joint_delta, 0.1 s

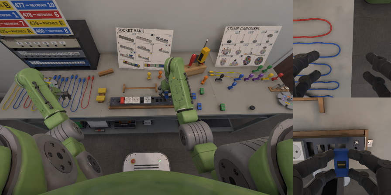R joints -9 -16 74 48 131 133 -130, 496 -135 124, 0 0 -100, 0 -100 0, 18, tips 18 -18 145, 18 16 145, -18 16 145, -18 -18 145. L joints 40 -3 62 46 50 -134 8, 435 493 125, 0 0 -100, -100 3 0, 74, tips 18 45 146, 18 -45 147, -18 -45 147, -18 45 147. Torso joints 745. Base. Camera 99 0 794, 49 -1 -87, -2 -100 0

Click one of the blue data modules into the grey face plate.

R503512446511536448532485t500521490i500468483m500467482r500533483 L500501499500500500500499t500499500i500501500m500500500r500500500 B500500500
